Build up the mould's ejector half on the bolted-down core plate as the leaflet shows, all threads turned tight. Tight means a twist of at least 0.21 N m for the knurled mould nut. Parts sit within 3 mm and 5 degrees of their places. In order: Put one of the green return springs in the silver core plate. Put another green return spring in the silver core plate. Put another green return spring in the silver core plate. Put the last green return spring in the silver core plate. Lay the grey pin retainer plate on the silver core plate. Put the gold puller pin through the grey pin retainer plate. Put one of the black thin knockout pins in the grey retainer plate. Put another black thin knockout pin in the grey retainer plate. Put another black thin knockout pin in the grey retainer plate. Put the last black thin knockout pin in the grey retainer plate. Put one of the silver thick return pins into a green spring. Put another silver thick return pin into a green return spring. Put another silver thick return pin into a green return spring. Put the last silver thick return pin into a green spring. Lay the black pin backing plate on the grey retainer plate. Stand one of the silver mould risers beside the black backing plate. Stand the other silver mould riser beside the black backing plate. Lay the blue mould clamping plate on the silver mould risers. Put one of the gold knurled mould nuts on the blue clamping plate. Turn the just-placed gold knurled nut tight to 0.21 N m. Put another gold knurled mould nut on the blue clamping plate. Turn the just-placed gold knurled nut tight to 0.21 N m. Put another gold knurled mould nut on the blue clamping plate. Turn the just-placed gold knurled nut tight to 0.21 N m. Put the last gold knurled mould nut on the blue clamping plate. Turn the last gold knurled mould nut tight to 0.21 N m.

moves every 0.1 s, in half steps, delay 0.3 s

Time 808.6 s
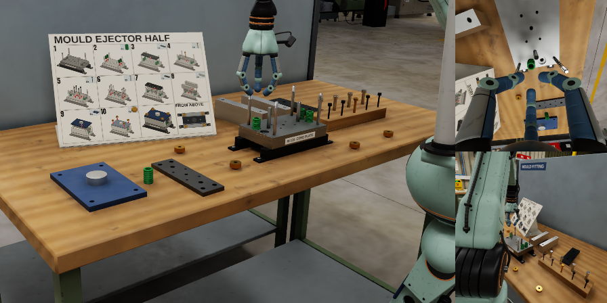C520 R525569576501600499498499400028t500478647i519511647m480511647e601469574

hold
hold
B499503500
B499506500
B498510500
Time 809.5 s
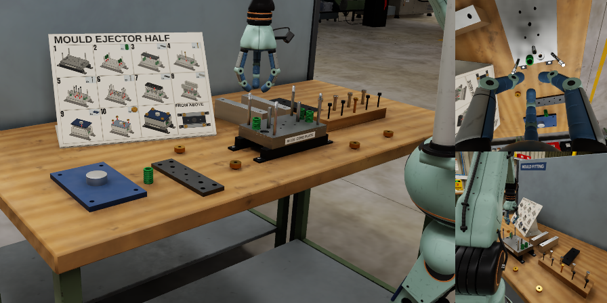C520 R523568573502600499498499400028t500478647i519511647m480511647e600468572

B493528500
B493531500
B493533500
B492535500
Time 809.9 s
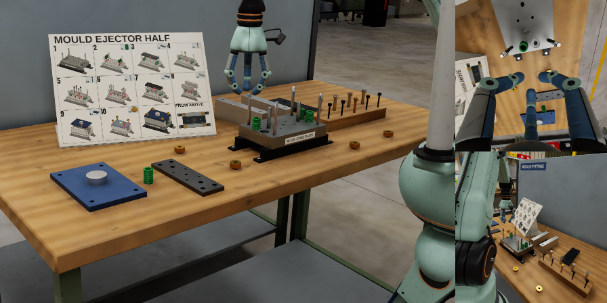C520 R517568565502600499498499400028t500478647i519511647m480511647e595468565

B492536500
B492537500
B491537500
B491537500
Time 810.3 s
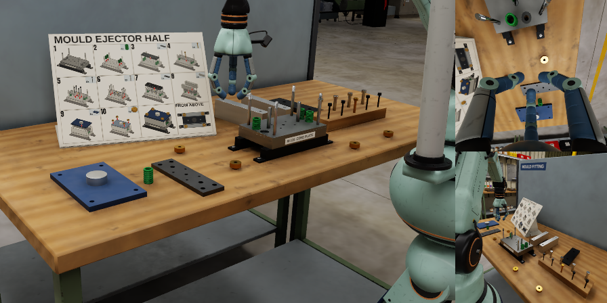C520 R507568553502600499498499400028t500478647i519511647m480511647e585468553

B492537500
B492536500
B492535500
B493532500
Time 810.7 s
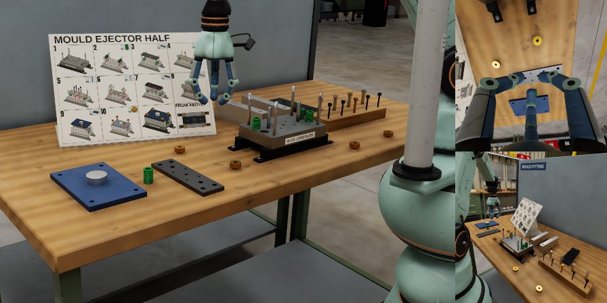C520 R497568539502600499498499400028t500478647i519511647m480511647e575468540

B493530500
B494527500
B495524500
B495521500
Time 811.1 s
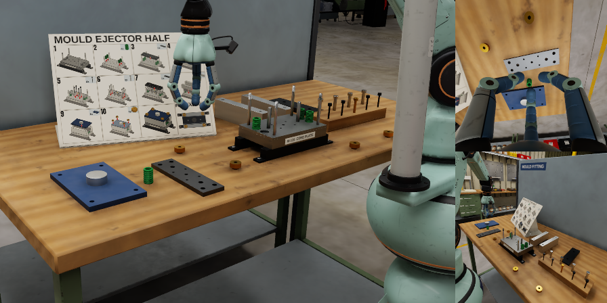C520 R487568527502600499498499400028t500478647i519511647m480511647e565468527

B496518500
B497513500
B498509500
B499505500
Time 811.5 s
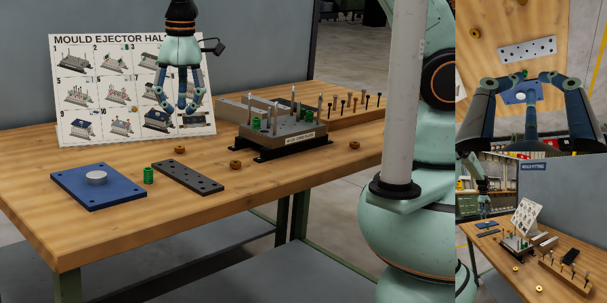C520 R480568519502600499498499400028t500478647i519511647m480511647e558468519

hold
hold
hold
hold
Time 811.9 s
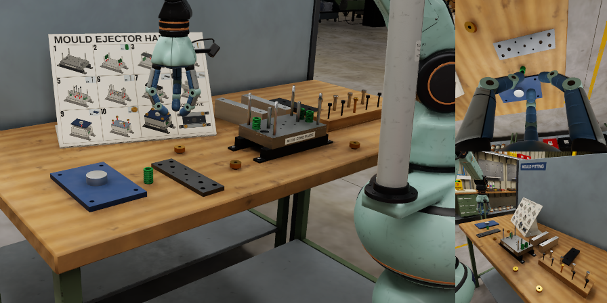C520 R478568516502600499498499400028t500478647i519511647m480511647e555468515

hold
R488508500500502500500t500497500i502501500m498501500
R475518500500506500500
R470530501500506500500
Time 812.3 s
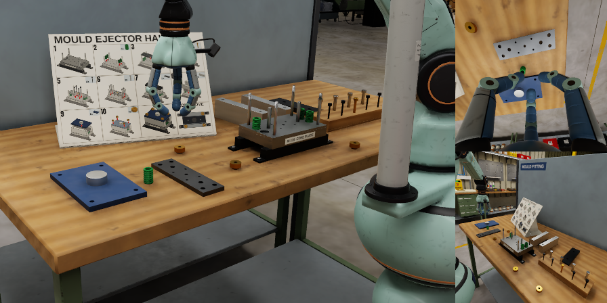C520 R479568517502600499498499400028t500478647i519511647m480511647e555468515

R472538500500506500500
R473542501500508500500
R473542501501508502500
R475544500501506502500
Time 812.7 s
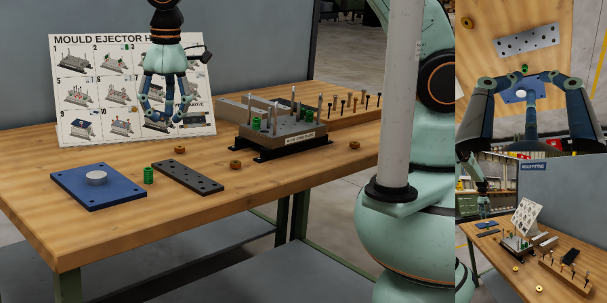C520 R473573517502600499494499400033t500475647i521512647m479512647e551471515

R477544499500506500500
R477546499500506500500
R479546500499506503500
R487544501499506503500
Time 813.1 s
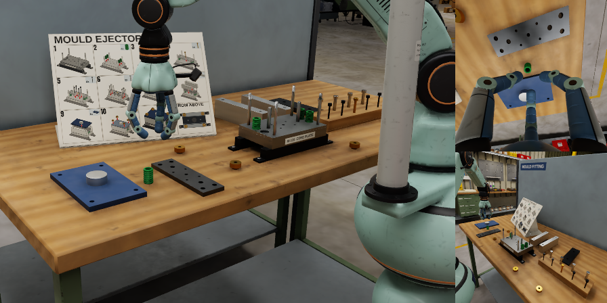C520 R468581517502600499490499401033t500475647i521512647m479512647e544478515

R493540499
R497526499500502500500
hold
hold
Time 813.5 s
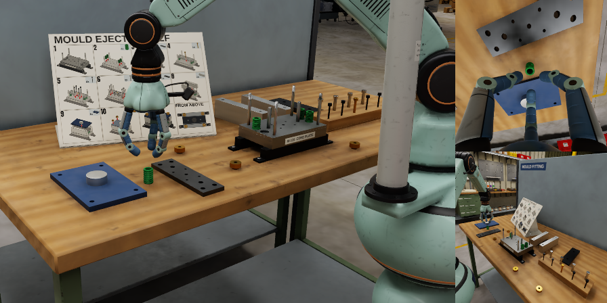C520 R464592517501600499484499401033t500475647i521512647m479512647e538484516

hold
hold
R501518502
R504534502
R501538502
